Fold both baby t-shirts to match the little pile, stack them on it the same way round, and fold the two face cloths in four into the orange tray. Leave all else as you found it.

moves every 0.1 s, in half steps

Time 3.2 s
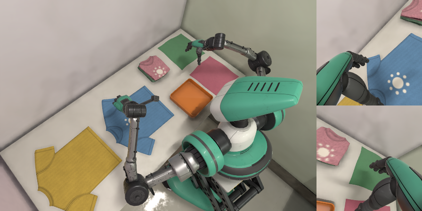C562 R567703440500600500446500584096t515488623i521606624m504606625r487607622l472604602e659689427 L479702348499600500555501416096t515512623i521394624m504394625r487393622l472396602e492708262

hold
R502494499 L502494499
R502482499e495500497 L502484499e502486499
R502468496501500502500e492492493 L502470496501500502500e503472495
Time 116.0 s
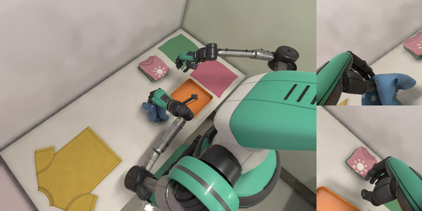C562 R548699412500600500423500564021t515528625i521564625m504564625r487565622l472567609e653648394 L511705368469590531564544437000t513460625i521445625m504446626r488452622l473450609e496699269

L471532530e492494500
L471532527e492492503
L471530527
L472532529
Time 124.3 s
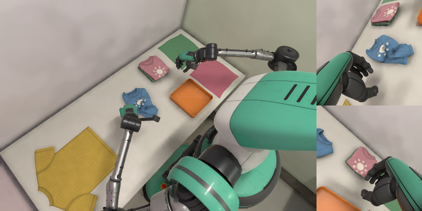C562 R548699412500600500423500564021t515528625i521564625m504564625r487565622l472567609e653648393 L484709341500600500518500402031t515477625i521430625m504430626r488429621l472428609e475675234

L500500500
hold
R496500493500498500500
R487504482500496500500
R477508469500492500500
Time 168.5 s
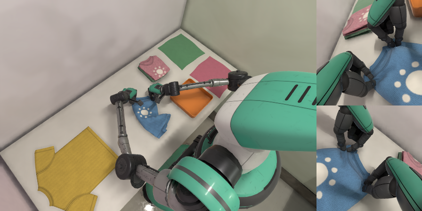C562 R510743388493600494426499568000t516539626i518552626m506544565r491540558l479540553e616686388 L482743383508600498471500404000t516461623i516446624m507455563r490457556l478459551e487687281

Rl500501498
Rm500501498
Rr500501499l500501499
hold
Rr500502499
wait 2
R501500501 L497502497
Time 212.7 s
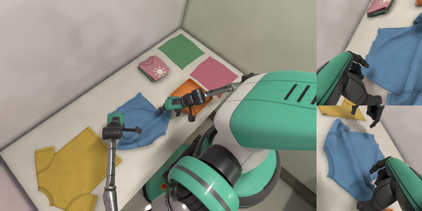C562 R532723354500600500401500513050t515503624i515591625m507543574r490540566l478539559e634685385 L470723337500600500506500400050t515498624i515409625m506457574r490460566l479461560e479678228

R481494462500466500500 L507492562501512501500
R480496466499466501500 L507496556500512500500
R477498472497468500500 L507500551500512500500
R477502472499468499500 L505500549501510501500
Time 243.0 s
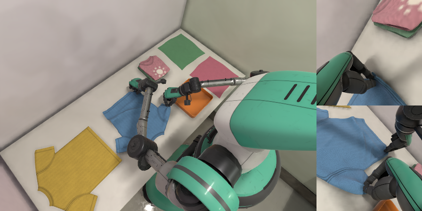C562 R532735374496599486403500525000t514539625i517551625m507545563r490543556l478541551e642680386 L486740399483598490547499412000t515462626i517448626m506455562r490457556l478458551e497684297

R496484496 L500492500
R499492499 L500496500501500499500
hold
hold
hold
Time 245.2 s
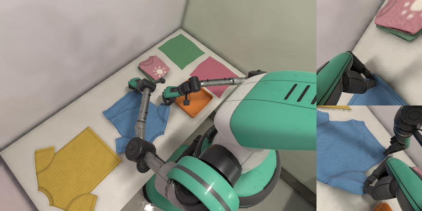C562 R530730373499599489403502525000t514539625i517551625m507545563r490543556l478541551e639681386 L486738399487599494546501411000t515462626i517448626m506455562r490457556l478458551e496685295

R480470481508500491500 L493486493511500488500
R477470478510500490500 L491488492512500487500
R477472475511500488500 L491488492512500487500
R475476474511500488500 L487490490511500486500
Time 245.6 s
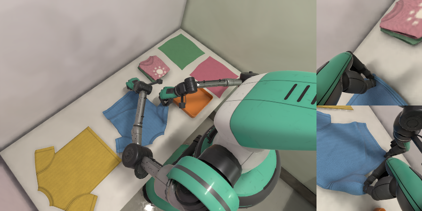C562 R526724369506600496404507526000t514540625i517551625m507545563r490543556l478541551e629686386 L485736398495600503547505412000t515462626i517448626m506455562r490457556l478458551e493687289

R473482474512500487500 L486492489514500486500
R471486472512500484500 L486494489515500484500
R468488469512500484500 L487496488517500483500
R467488468514500486500 L486496486517500483500
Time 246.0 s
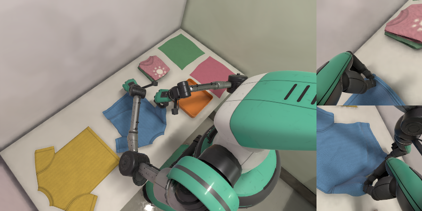C562 R521721363515599504405514527000t514540625i517551626m507545563r490543556l478541551e615690385 L482734396506599513547509412000t515462626i517448626m506455562r490457556l478458551e490689282

R468492467515500484500 L484498485517500483500
R468494467515498484500 L484498485517500483500
R468496467514498486500 L486500486517500483500
R470500468514500486500 L487502488517500483500
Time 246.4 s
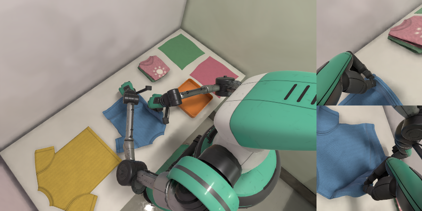C562 R515719357525596515406520528000t515539625i517551626m507545563r490543556l478541551e599691382 L480734393517595525549514414000t515462626i517448626m506455562r490457556l478458551e488691275

R471508469514500486500 L487504488514500483500
R470514471515500487500 L487506488514500483500
R470520471512500487500 L488506489515500484500
R471524472512500487500 L488510489515500484500e491500478
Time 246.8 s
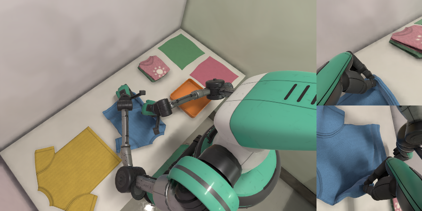C562 R510722351534591524409527531000t514540625i517551626m507545563r490543556l478541551e586691376 L478735391528589535550518415000t515462626i517448626m506455562r490457556l478458551e488692269

R474526475512500487500 L491510492515500484500
R476528476512500487500 L491508492515500484500
R477530478511500488500 L491508492514500486500
R480530478511500491500 L491510492511500488500
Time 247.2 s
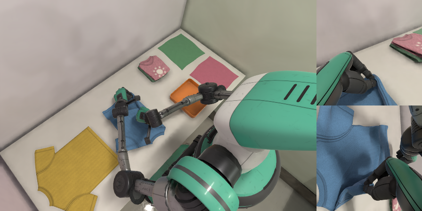C562 R505728346543585532411532533000t514540625i517551626m507545563r490543556l478541551e576691370 L476736390537582544552521417000t516462626i517448626m506455562r490457556l478458551e486692266

R483532481510500493500 L494512492511500488500
R486534483507500493500e474494478 L494512492511500488500
R486534486507500493500 L493512493510500490500
R488532489506500494500 L494510494508500491500
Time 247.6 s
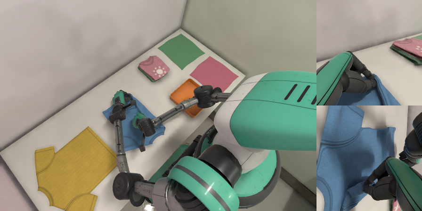C562 R502734343547580537413535536000t514540625i517551626m507545563r490543556l478541551e571690364 L475739388543575550554524419000t516462626i517448626m506455562r490457556l478458551e486692264

R493528490506500494500 L496508496507500493500
R494520494e487494493 L497506497506498494500
R497510497501498499500
hold
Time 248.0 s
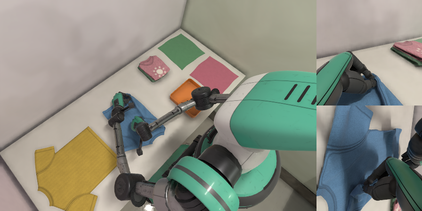C562 R500739341550577540414536536000t514540625i517551626m507545563r490543556l478541551e568689362 L474740388545571553555525420000t516462626i517448626m506455562r490457556l478458551e488693264

R501500499500500500500
hold
hold
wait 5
R499500499 L499500499501500499500
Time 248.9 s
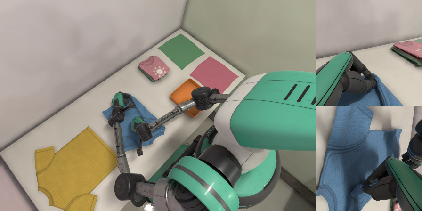C562 R500739341550577540414536536000t514540625i517551626m507545563r490543556l478541551e568689362 L474740388545571554555525420000t516462626i517448626m506455562r490457556l478458551e488693264

R497500497e490490504 L497500497503500497500
R494502494e487486504 L496502496504500496500
R494502494e487486504 L496500496504500496500
R494502492e489490500 L494500494506500494500
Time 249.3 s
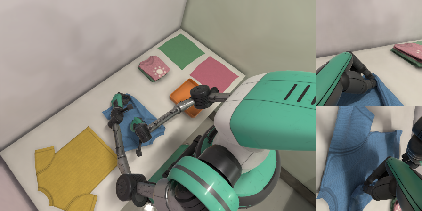C562 R499739340550577540414536536000t514540625i517551626m507545563r490543556l478541551e566687362 L474740387547569555556525421000t516462626i517448626m506455562r490457556l478458551e489694264

R494502492e487490499 L494502492506500494500
R494502492e487488499 L493502493506500494500
R493502493e489488500 L494500494504500496500
R494502494 L497502494504500496500
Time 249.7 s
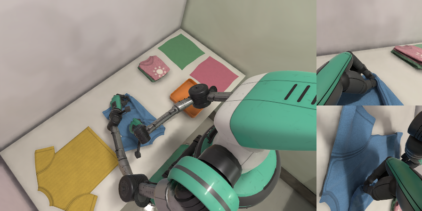C562 R498740339549577540414536536000t514540625i517551626m507545563r490543556l478541551e564685362 L472740386550565558557526422000t516462626i517448626m506455562r490457556l478458551e491696263

L497502497503500497500
R500498497 L499500499
hold
R499500499
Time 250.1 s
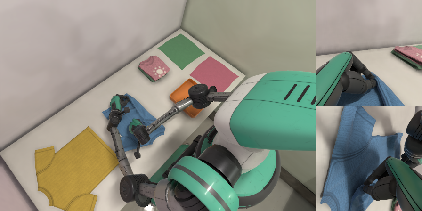C562 R498740338549577540414536536000t514540625i517551626m507545563r490543556l478541551e563685362 L472740386550564558557526422000t516462626i517448626m506455562r490457556l478458551e492697263

hold
R500500500
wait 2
Rl500501500
Rt503515494i502485494m500500502r500500502l500500501 Lt501483493i502515494m500500502r500500501l500500501
Rt502501498i500501498m500499506r500497503l500499503 Lt500497497i500500498m500501506r500501504l501502505
Rt501490500i498512500m500497509r500498506l501498507 Lt500508499i499488500m500503509r500502508
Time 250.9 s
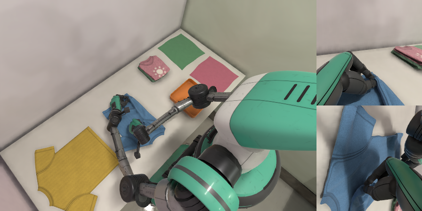C562 R498740338549577540414536536000t513539624i517552626m507544565r490542558l478541552e563685362 L472740386550564558557526422000t515462625i516448626m506455565r490458558l478459552e492697263

Rt501489500i498515500m500499508l500498504 Lt500510499i498483500m500501508r500501505l501502507
Rt501488501i498514500m500499504r500500503 Lt499512500i498486500m500502504
Rt500495500i499506500m500500502r500500502l500500502 Lt499506500i499494500m500500502r500500502
Ri500501500m500501502r500500502 Lt500502500i500501500m500499502l500500502
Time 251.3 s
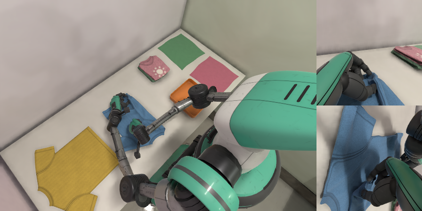C562 R498740338550577540414536536012t515528624i515566625m507543573r490540562l478539557e563685362 L472740386550564558557526422012t515472624i515433625m506458572r490459563l479461559e492697263

Rr500500502 Lt500499500m500499501r500500502l500500501
Rr500500502l501500501 Lm500499501r500500502
Rr500500502
Rl500500501 Lr500501501
hold
R494498494 L496498496
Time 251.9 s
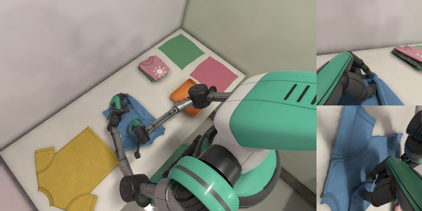C562 R498740338550577540414536536012t515528624i515566625m507544574r490540566l478540559e563685362 L472740386550564558557526422011t515472624i515435626m507457574r490460566l479461560e492697263

R488498489l501499500 L491498492
R481496482 L486496486
R478494479 L483494483
R477490478499500501500 L480492481
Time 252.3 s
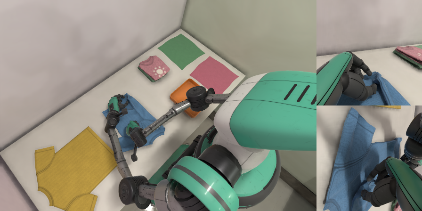C562 R494739334550577540414537536012t515528624i515566625m507544574r490540566l479539559e560684358 L469740383550564558557526422011t515472624i515435626m507457574r490460566l479461560e491697261

R478488479496500504500e483484492 L478488479
R481482482492500511500e487480507 L478484479
R483478483489500514500e495484517 L478482479e483488481
R486472486486500514500e500486523 L478478479
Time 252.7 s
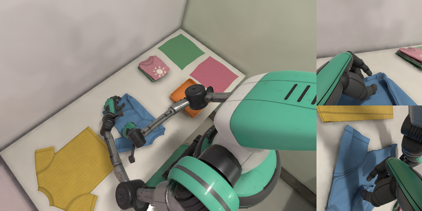C562 R490736330544583535412533534012t515528624i515566625m507544574r490540566l479539559e558680358 L465737378550564558557526422011t515472624i515435626m507457574r490460566l479461560e489695258

R487470488486500514500e499482527 L478474479
R487466490486500514500e502482527 L480472481
R491468492488500513500e503482525 L481474482
R494472494490502510500e502484524 L486476486
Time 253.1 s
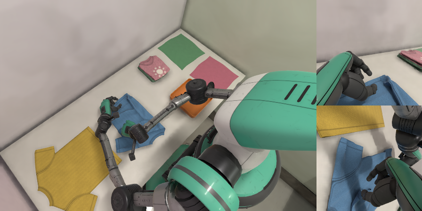C562 R488729328536589527409527531012t515528624i515566625m507544574r490540566l479539559e558677363 L461731374550564558557526422011t515472624i515435626m507457574r490460566l479461560e486693253

R497476497493500507500e500484520 L490480490
R499486499494500503500e502490513 L494490494
hold
hold
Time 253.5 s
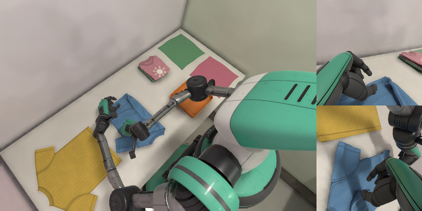C562 R487727328534591524408526530012t515528624i515566625m507544574r490540566l479539559e558675366 L460729373550564558557526422011t515472624i515435626m507457574r490460566l479461560e485692252

hold
R497500494499496504500 L496498496494500500500
R491498489496490507500 L490496493490500502500
R486498483493486510500 L483492489485500505500
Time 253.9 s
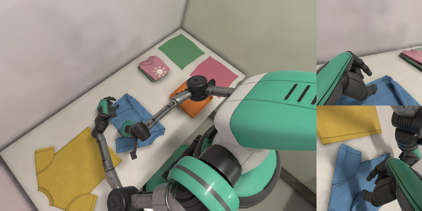C562 R486727326530592523406524526012t515528624i515566625m507544574r490540566l479539559e558675366 L458729372550567556557523421011t515472624i515435626m507457574r490460566l479461560e483690251

R483498481492482511500 L481492485480500506500
R480498478490478516500 L477494483476498505500
R478498476489476517500 L476496482473498505500
R477498475489476517500 L476494482473498508500
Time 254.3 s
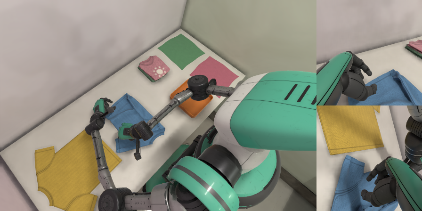C562 R481727321517596520402515509012t515528624i515566625m507544574r490540566l479539559e560676368 L454728368547577544557511419011t515472624i515435626m507457574r490460566l479461560e477683250

R477498475489476517500 L476496482473498508500
R477500478486476517500 L477498483475498506500
R478504479486478514500 L479500485478498509500
R478512479485482510500 L481508485482496510500
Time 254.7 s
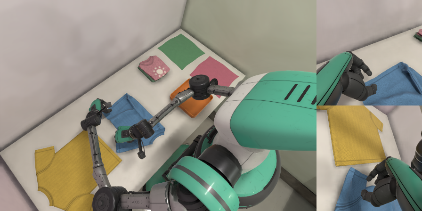C562 R476727316504599513400505492012t515528624i515566625m507544574r490540566l479539559e562677370 L449729364542585531559501419011t515472624i515435626m507457574r490460566l479461560e473678251

R478520482485484507500 L483516483488494513500
R480528483485486505500 L487522485492494511500
R484532485487488504500e501508496 L488526486493494510500
R487530488489492503500 L490524490494494509500
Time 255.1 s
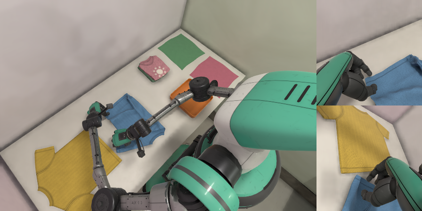C562 R472733312501600504402502482012t515528624i515566625m507544574r490540566l479539559e563679368 L446734361534590527562500422011t515472624i515435626m507457574r490460566l479461560e473677250

R490522493492494503500 L493520493496496507500
R493512496494496503500
L500504497
R501500499
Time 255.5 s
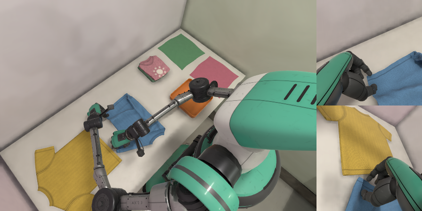C562 R471736311500600501402500480012t515528624i515566625m507544574r490540566l479539559e563680368 L445736360532591526563500422011t515472624i515435626m507457574r490460566l479461560e473678250

hold
L500500500
R501506501 L500506500
R501512499 L500510500
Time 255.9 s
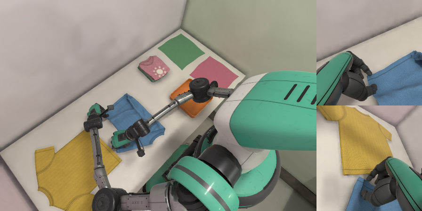C562 R471736311500600500402500480012t515528624i515566625m507544574r490540566l479539559e563681368 L445736360532591526563500422011t515472624i515435626m507457574r490460566l479461560e473678250

R501514499 L500514497
R501514499 L500514497
R501514499 L500516497
R501514499 L500514500
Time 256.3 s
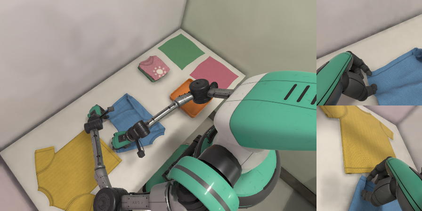C562 R472739311500600500402500480012t515528624i515566625m507544574r490540566l479539559e564682367 L445740360532591526563500422011t515472624i515435626m507457574r490460566l479461560e474679250

R501512499 L500514500
R503512500 L500512500
R501508499 L500508497
hold
